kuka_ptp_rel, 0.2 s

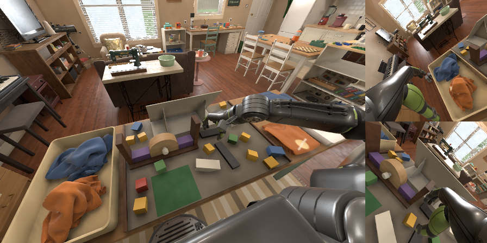R joints 112 84 -114 138 64 -59 47, 377 -270 972, 0 1 -100, 97 25 0, 62, tips 15 8 125, 23 85 126, 6 85 125, -10 40 66, -21 40 59. L joints -14 85 71 120 97 -109 27, 294 414 1196, 0 0 -100, -100 0 0, 96, tips 15 12 123, 23 -106 124, 6 -106 125, -10 -40 66, -21 -39 60. Torso joints 407. Base. Head -20 45. Camera 95 -28 1384, 67 -24 -71, -34 -94 0

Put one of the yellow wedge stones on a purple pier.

R: PTP_REL {A1 -7.04, A2 0.09, A3 -3.53, A4 -3.19, A5 -8.79, A6 7.43, A7 1.31}
R: GRIP(62.5)
